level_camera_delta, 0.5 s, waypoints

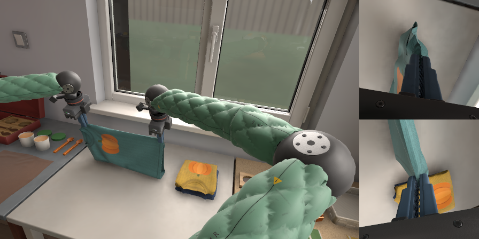R -41 479 749, 6 96 26, 24 -27 93, 4. L -380 479 837, 6 96 26, 24 -27 93, 3. Base. Camera 686, 3 46 89, 100 -7 0

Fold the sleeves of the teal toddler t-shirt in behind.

R488542451512500497501 L487542451512500497501 B500500500
